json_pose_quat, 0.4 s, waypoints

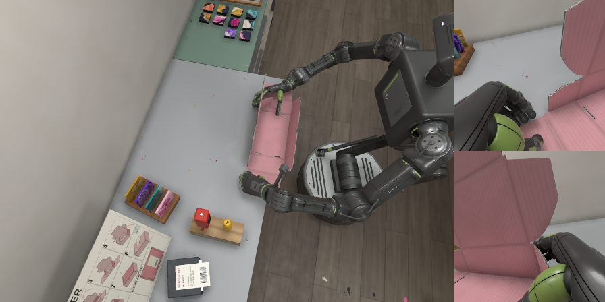R 548 -97 883, 37 81 -45, 89 -17 41, 96, tips 21 -8 124, 21 102 125, 4 103 125, -13 103 122, -28 102 104. L 620 227 895, -11 -51 -85, -95 30 -5, 25, tips 15 -27 124, 21 -66 125, 4 -67 125, -12 -65 121, -27 -66 109. Base. Camera 717 649 2025, 1 -43 -90, -100 1 -1
{"right": {"position": [0.548, -0.097, 0.883], "rotation": [0.172, -0.584, -0.620, -0.496], "gripper": 0.096, "thumb": [0.021, -0.008, 0.124], "index": [0.021, 0.102, 0.125], "middle": [0.004, 0.103, 0.125], "ring": [-0.013, 0.103, 0.122], "little": [-0.028, 0.102, 0.104]}, "left": {"position": [0.620, 0.227, 0.895], "rotation": [0.204, 0.564, -0.780, 0.180], "gripper": 0.025, "thumb": [0.015, -0.027, 0.124], "index": [0.021, -0.066, 0.125], "middle": [0.004, -0.067, 0.125], "ring": [-0.012, -0.065, 0.121], "little": [-0.027, -0.066, 0.109]}, "base": [0.000, 0.000, 0.000]}

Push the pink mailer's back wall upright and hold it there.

{"right": {"position": [0.549, -0.099, 0.871], "rotation": [0.157, -0.580, -0.629, -0.493], "gripper": 0.080, "thumb": [0.015, 0.000, 0.126], "index": [0.021, 0.092, 0.127], "middle": [0.004, 0.096, 0.125], "ring": [-0.013, 0.094, 0.122], "little": [-0.028, 0.095, 0.107]}, "left": {"position": [0.683, 0.182, 0.888], "rotation": [0.262, 0.599, -0.714, 0.252], "gripper": 0.013, "thumb": [0.015, -0.032, 0.124], "index": [0.021, -0.060, 0.125], "middle": [0.004, -0.058, 0.125], "ring": [-0.012, -0.057, 0.122], "little": [-0.027, -0.058, 0.109]}}
